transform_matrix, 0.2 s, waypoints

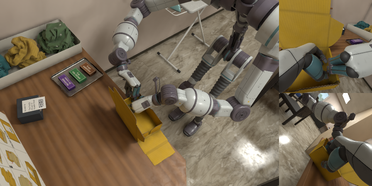R 659 -130 833, 40 39 -83, -16 92 36, 1, tips 24 42 152, 25 71 153, 9 56 78. L 673 -103 821, -3 -57 -82, -100 -1 4, 35, tips 20 -30 154, 30 -85 155, 5 -86 154. Base. Camera 1148 366 1895, -43 -38 -82, -76 64 10
right matrix: -0.903 -0.164 0.397 0.659 0.006 0.920 0.393 -0.130 -0.429 0.357 -0.830 0.833; gripper: 0.001; thumb: 0.024 0.042 0.152; index: 0.025 0.071 0.153; middle: 0.009 0.056 0.078
left matrix: 0.035 -0.999 -0.026 0.673 -0.818 -0.013 -0.575 -0.103 0.574 0.042 -0.818 0.821; gripper: 0.035; thumb: 0.020 -0.030 0.154; index: 0.030 -0.085 0.155; middle: 0.005 -0.086 0.154
base: 0.000 0.000 0.000

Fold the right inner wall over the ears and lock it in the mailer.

right matrix: -0.903 -0.171 0.393 0.659 0.002 0.915 0.403 -0.125 -0.429 0.365 -0.826 0.831; gripper: 0.000; thumb: 0.025 0.066 0.144; index: 0.027 0.053 0.146; middle: 0.009 0.056 0.079
left matrix: 0.033 -0.999 -0.032 0.672 -0.817 -0.009 -0.577 -0.107 0.576 0.045 -0.816 0.819; thumb: 0.026 -0.030 0.153; index: 0.030 -0.086 0.154; middle: 0.005 -0.087 0.155
